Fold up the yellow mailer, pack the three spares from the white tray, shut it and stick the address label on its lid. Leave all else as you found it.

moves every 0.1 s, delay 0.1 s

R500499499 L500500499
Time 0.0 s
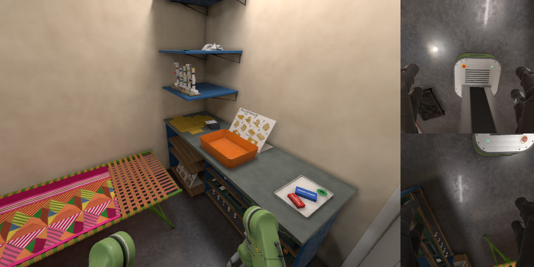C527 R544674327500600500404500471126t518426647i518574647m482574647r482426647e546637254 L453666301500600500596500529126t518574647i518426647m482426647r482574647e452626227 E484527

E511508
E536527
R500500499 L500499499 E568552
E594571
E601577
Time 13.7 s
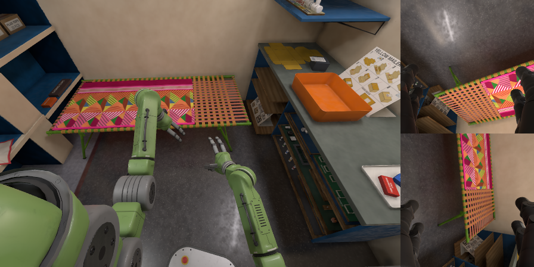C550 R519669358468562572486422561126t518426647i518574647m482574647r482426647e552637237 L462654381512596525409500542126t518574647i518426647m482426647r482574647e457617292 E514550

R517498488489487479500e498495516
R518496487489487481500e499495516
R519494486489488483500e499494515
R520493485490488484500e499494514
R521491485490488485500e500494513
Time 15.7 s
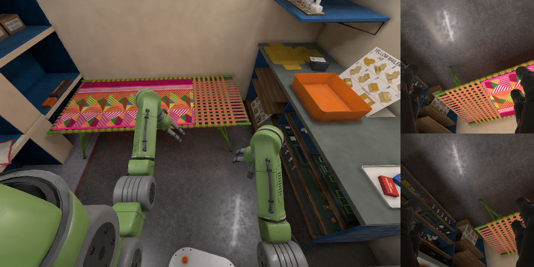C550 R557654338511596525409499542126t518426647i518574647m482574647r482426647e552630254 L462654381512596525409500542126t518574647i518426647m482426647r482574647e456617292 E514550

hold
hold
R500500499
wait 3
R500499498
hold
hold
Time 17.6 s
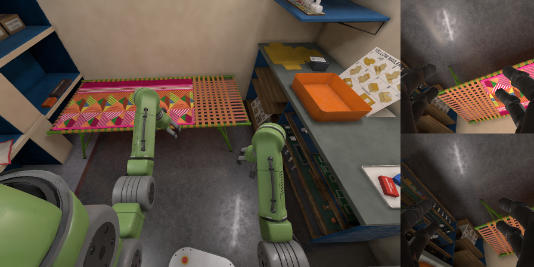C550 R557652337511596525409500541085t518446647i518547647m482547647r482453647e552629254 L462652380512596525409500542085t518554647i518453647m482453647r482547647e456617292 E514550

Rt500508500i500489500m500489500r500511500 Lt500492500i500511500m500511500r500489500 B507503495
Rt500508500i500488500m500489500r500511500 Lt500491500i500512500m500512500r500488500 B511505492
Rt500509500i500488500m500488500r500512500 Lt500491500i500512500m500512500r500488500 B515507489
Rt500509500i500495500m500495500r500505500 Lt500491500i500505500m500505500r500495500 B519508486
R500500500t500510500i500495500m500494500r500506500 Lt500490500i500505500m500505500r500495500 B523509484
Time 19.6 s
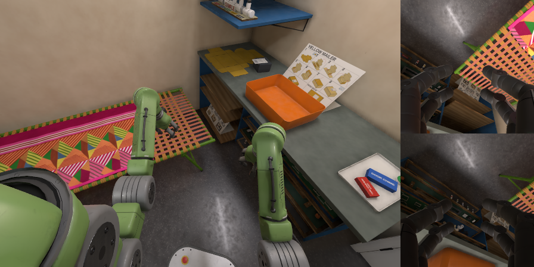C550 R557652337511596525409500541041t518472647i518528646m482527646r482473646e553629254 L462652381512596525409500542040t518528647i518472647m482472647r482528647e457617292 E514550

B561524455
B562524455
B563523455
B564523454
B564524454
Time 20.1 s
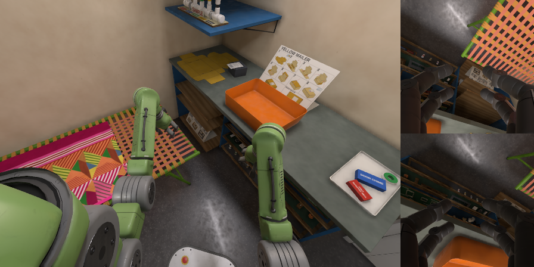C550 R557651337511596525409500541041t518472647i518528646m482527646r482473646e553629254 L462652381512596525409500542040t518528647i518472647m482472647r482528647e457617292 E514550

B563524454
B562524454
B562523455
L501498498 B561523456
B560523457
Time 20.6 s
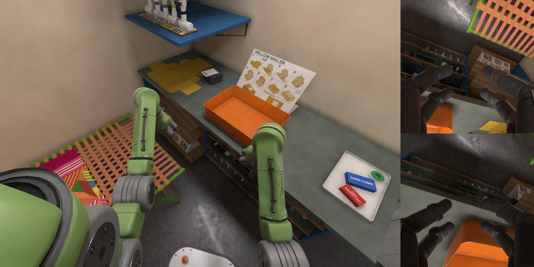C550 R557651337511596525409500541041t518472647i518528646m482527646r482473646e553629254 L462652381512596525409500542040t518528647i518472647m482472647r482528647e457617292 E514550

B558522458
B557521459
B555521460
B552520462
B550519464
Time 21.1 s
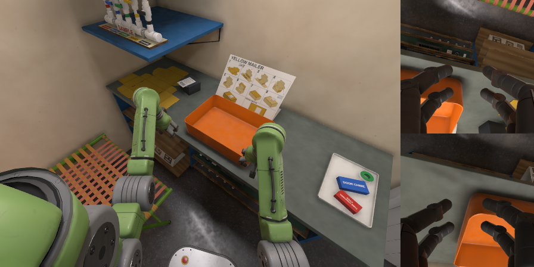C550 R557652337511596525409500541041t518472647i518528646m482527646r482473646e553629253 L462652380512596525409500542040t518528647i518472647m482472647r482528647e457616291 E514550

B548519466
B545518467
B542517469
B539515471
B537514474
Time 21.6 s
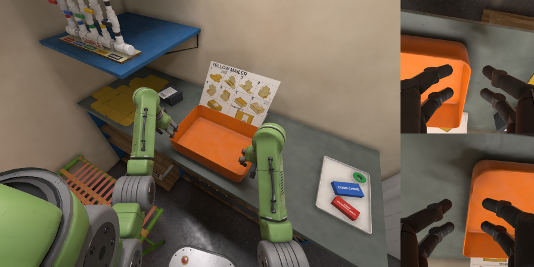C550 R557652337511596525409500541041t518472647i518528646m482527646r482473646e553629253 L462652380512596525409500542040t518528647i518472647m482472647r482528647e457616291 E514550

B533513476
B529512478
B526511481
B523509484
B519508486
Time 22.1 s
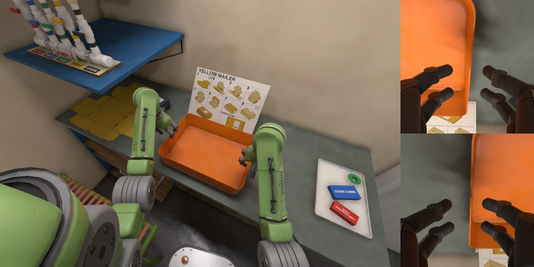C550 R557652337511596525409500541041t518472647i518528646m482527646r482473646e553629253 L462652380512596525409500542040t518528647i518472647m482472647r482528647e456616291 E514550

B515506489
B511505492
B507503495
hold
hold
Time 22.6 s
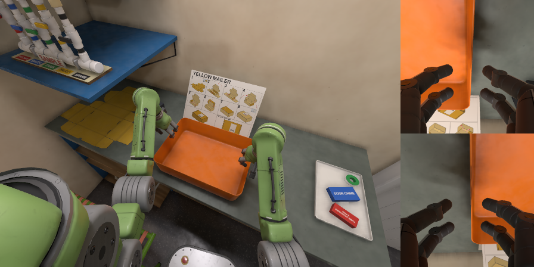C550 R557652337511596525409500541041t518472647i518528646m482527646r482473646e552629253 L462652380512596525409500542040t518528647i518472647m482472647r482528647e456617291 E514550

R498511500t500501500 L499511497500499500500t500498500i500501500m500501500r500499500
R496523502500499500500t500505500i500496500m500496500r500504500 L497523496i500502500m500502500r500498500
R496528504 L496528497500499500500t500492498i500511497m500511497r500489497
R497525504500499500500i500496500 L497524499t500498500i500502500m500502500r500498500
R498520503t500503499i500497499m500497499r500503499 L499520500500499500500t500496499i500505499m500505499r500495499
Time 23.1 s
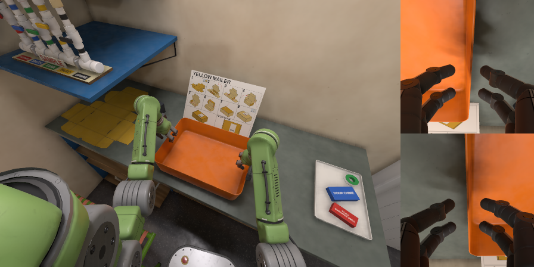C550 R555662339511596525408500540032t518477646i518525646m482524646r482476646e552633253 L460662380511596525408500540028t518522646i518479645m482479645r482521645e456621289 E514550

R500516501t500508498i500489497m500489497r500511497 L500516500t500489496i500515495m500515495r500485495
R502515500t500501500i500499500m500499500r500501500 L502514500t500497499i500504499m500504499r500496499
R502514501t500497501 L502513501t500504502i500495502m500495502r500505502
R501508501i500504502m500505502r500495502 L501508501
hold
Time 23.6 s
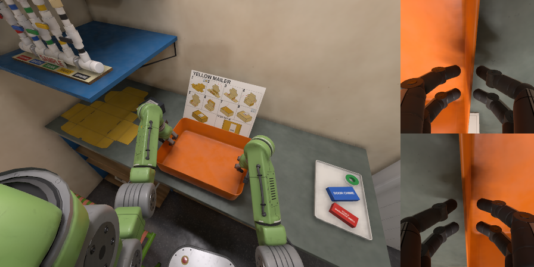C550 R555670340511596525408500540029t518478646i518522646m482522646r482478646e552636252 L461670381511596525408500540026t518522646i518479646m482479646r482521646e456623289 E514550

L500500499
hold
Rt500503500i500497500m500498500r500502500 Lt500497500i500502500m500502500r500498500
Rt500505500i500495500m500495500r500505500 Lt500494500i500505500m500505500r500495500
Ri500495500
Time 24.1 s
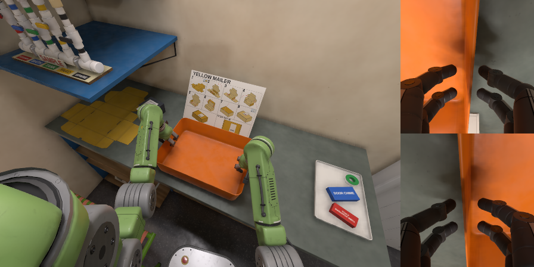C550 R555670340511596525408500540025t518480646i518521647m482521647r482479647e552636252 L461670381511596525408500540025t518520647i518479646m482479646r482521646e456624289 E514550

Rt500505500i500495500m500495500r500505500 Lt500495500i500505500m500505500r500495500
Rt500505500i500495500m500495500r500505500 Lt500495500i500505500m500505500r500495500
Rt500505500i500495500m500495500r500505500 Lt500495500i500505500m500505500r500495500
Rt500505500i500495500m500495500r500505500 Lt500495500i500505500m500505500r500495500
Rt500505500i500495500m500495500r500505500 Lt500495500i500505500m500505500r500495500
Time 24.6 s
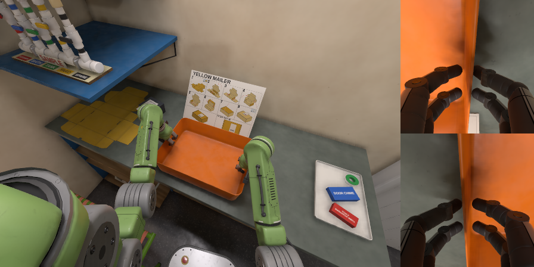C550 R555670340511596525408500540010t518487646i518513647m482514647r482487647e552636252 L461670381511596525408500540009t518512647i518487647m482487647r482513647e456624289 E514550

Rt500505500i500495500m500495500r500505500 Lt500495500i500505500m500505500r500495500
Rt500505500i500495500m500495500r500505500 Lt500495500i500505500m500505500r500495500
Rt500505500i500495500m500495500r500505500 Lt500500499i500505500m500505500r500495500
Rt500499500i500499500m500495500r500503500 Lt500500499i500505500m500505500r500499500
Rt500508496i500488494m500489494r500512494 Lt500490496i500511495m500511495r500488495
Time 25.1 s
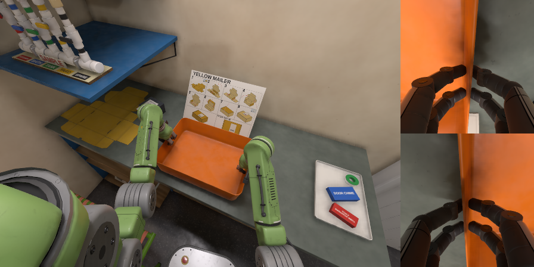C550 R555670340511596525408500540001t518492647i518509647m482508647r482491647e552636252 L461670381511596525408500540000t518509647i518492647m482493647r482509647e456624289 E514550

R501500499t500516491i500476487m500478487r500523487 Lt500481491i500522487m500521487r500477486
Rt500522487i500469480m500470480r500531480 Lt500476486i500529480m500529480r500468479
Rm500471482 Lt500477487i500529481m500528482r500470481
Rm500472482
Lt500479488
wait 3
L501497499
R500498499
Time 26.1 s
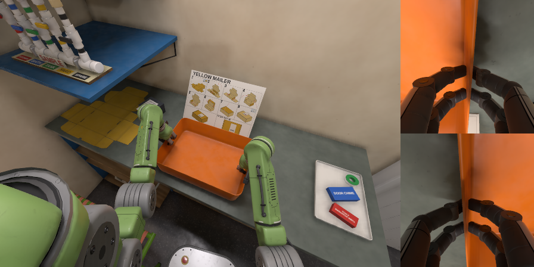C550 R555670340511596525408500540000t518494646i518507646m482506646r482493646e552636251 L461670381511596525408500540000t518506646i518494646m482494646r482507646e456623289 E514550

hold
R500498499
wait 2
R502486499 L502486498
R505476498501499500500 L504475495501499500500
R516475498501496500500 L513474487501496500500
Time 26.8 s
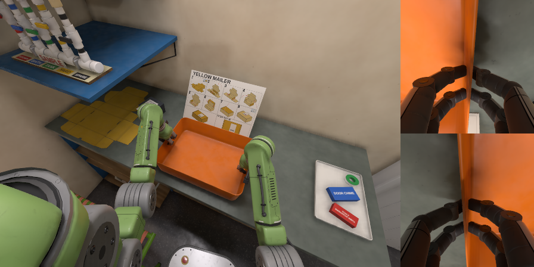C550 R556666340511596525408500540000t518494646i518507646m482506646r482493646e553634252 L461666380511596525408500540000t518506646i518494646m482494646r482507646e456622288 E514550

R529480497500494500500 L523479478500494500500
R537484498500493500500 L530484473500493500500
R540487498500492500500 L533487471499492500500
R541489498500492500500 L533489471499492500500
R537490498500493500500 L530490474500493500500
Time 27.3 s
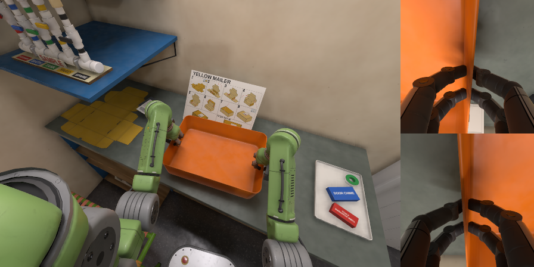C550 R573658340507596527404499529000t518494646i518507646m482506645r482493646e558632255 L474657369507596527404500528000t518506646i518494646m482494646r482507646e461621278 E514550

R523493499500495499500 L519494483
R508496499 L506497493499498499500
L500499498
hold
hold
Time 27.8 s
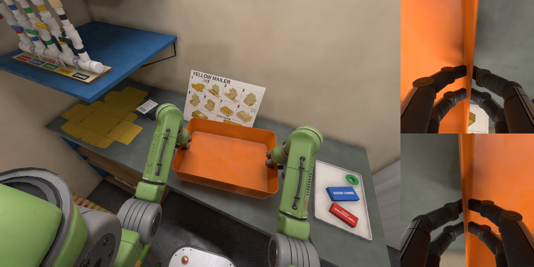C550 R581656340506596527403500523000t518494646i518507646m482506645r482493646e560631256 L480656363506596527403500523000t518506646i518494646m482494646r482507646e462621275 E514550

hold
R500499498
L500499498
hold
R499499499 L500499499
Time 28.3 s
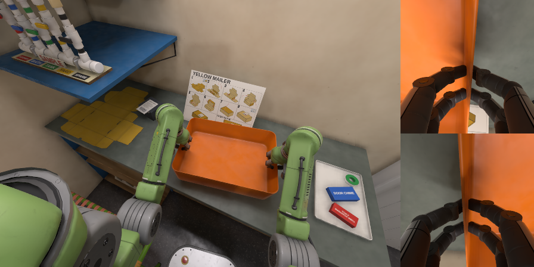C550 R581656340506596527403500523000t518494646i518507646m482506645r482493646e560631256 L480656363507596527403500523000t518506646i518494646m482494646r482507646e462621275 E514550

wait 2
B500500501
B501500506
B501500513
B500500520
Ri500471482m500473484 B499500527
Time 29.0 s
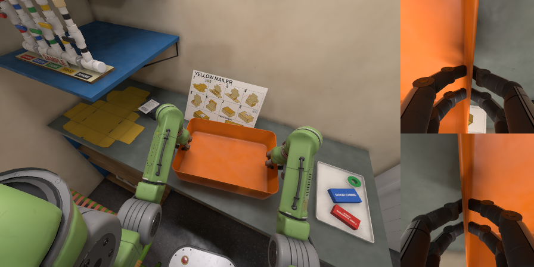C550 R581656340506596527403500523000t518494646i518507646m482506645r482493646e559631256 L480656363506596527403500523000t518506646i518494646m482494646r482507646e461621275 E514550

B500500534
B500500541
B500500547
B500500552
B500500558
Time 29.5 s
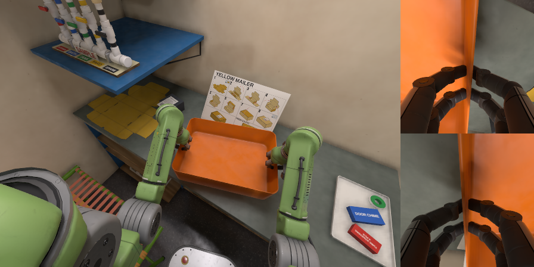C550 R581656340506596527403500523000t518494646i518507646m482506646r482493646e560631256 L480656363507596527403500523000t518506646i518494646m482494646r482507646e462621275 E514550

B500500563
B500500568
B500500572
B500500575
B500500578
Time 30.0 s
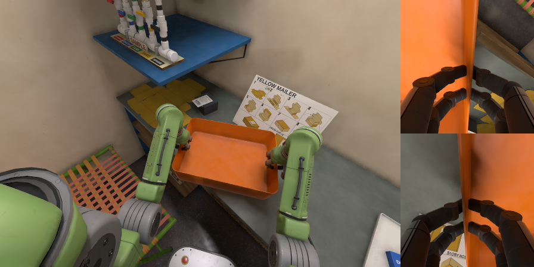C550 R581656340506596527403500523000t518494646i518507646m482506646r482493646e560631256 L480656363507596527403500523000t518506646i518494646m482494646r482507646e462621275 E514550

B500500581
B500500583
B500500585
B500500586
B500500586
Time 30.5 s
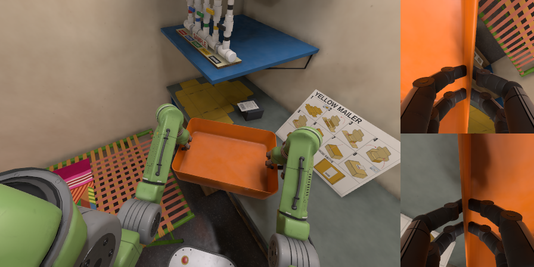C550 R581656339506596527403500523000t518494646i518507646m482506646r482493646e560631256 L480656363507596526403500523000t518506646i518494646m482494646r482507646e462621275 E514550

R499498498500500500500 B500500585
B500500584
B500500583
B500500581
Li500529481 B500500578
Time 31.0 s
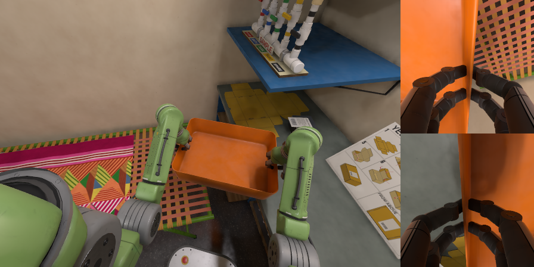C550 R581656339506596527403500523000t518494646i518507646m482506646r482493646e559631258 L480656363507596526403500523000t518506646i518494646m482494646r482507646e460621274 E514550

B500500575
B500500572
B500500567
B500500562
B500500558
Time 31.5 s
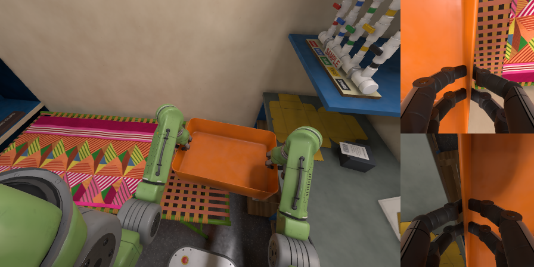C550 R581656339506596527403500523000t518494646i518507646m482506646r482493646e559631257 L480656363507596526403500523000t518506646i518494646m482494646r482507646e461621274 E514550

B500500553
B500500546
B500500539
B500500534
B500500527
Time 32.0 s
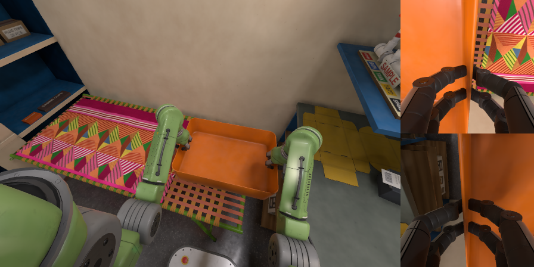C550 R581656339506596527403500523000t518494646i518507646m482506646r482493646e559631257 L480656363507596526403500523000t518506646i518494646m482494646r482507646e461621275 E514550

B500500520
B500500513
hold
hold
hold
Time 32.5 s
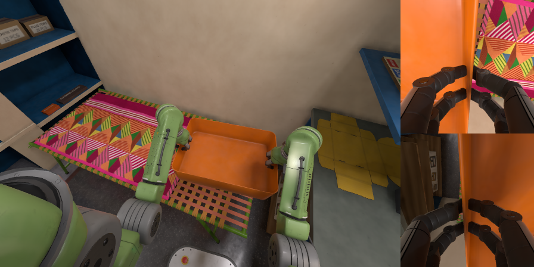C550 R581656339506596527403500523000t518494646i518507646m482506646r482493646e560631256 L480656363507596526403500523000t518506646i518494646m482494646r482507646e462621275 E514550

hold
hold
hold
R500502499e500503501 L500502499e500503501
R500508499e500510501 L500508499e500510501
R500516498e500517501 L500516498e500517501
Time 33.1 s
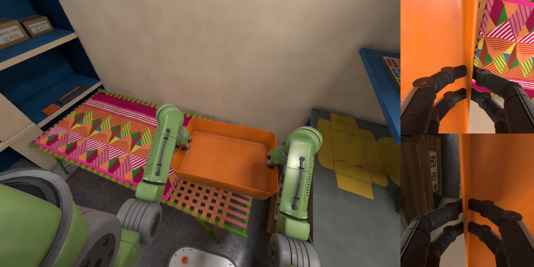C550 R581656340506596527403500523000t518494646i518507646m482506646r482493646e560632256 L480656363507596526403500523000t518506646i518494646m482494646r482507646e462622275 E514550

R499523499e500522500 L500522499e500522500
R499526499e500524500 L500525499e500524500
R499525499e500524500 L500525499e500524500
R500521499r500530480e500523501 L500522499e500523501
R500521498e500523501 L500521498e500523501
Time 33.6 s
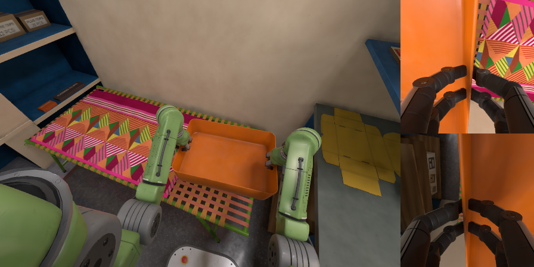C550 R581658339506596527403500523000t518494646i518507646m482506646r482493646e560633256 L480658363507596526403500523000t518506646i518494646m482494646r482507646e462623275 E514550

R499521498e500522501 L500520498e500522501
R499518499e500520502 L499517499e500520502
R499510499e501515503 L500510499e501516503
L500503499t500479489i500530480
hold
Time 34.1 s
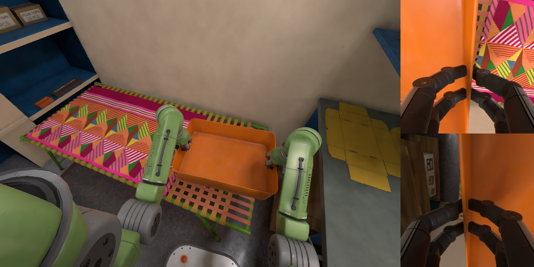C550 R581656339506596527403500523000t518494646i518507646m482506646r482493646e560631256 L480656363507596527403500523000t518506646i518494646m482494646r482507646e462621275 E514550

hold
hold
R500499499
R501507499 L501507499
R503526497500501500500 L504526501500501500500
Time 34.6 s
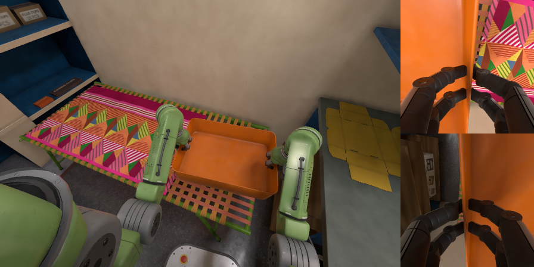C550 R581657340506596527403500523000t518494646i518507646m482506646r482493646e560632256 L480657364507596527403500523000t518506646i518494646m482494646r482507646e462622275 E514550

R504543495500502500500 L506543502500502500500
R504550494500502500500 L507549502500502500500
R504550494500502499500 L507550502501502500500
R504550494501502499500 L507550502501502500500
R504550494501502500500 L507550502501502500500
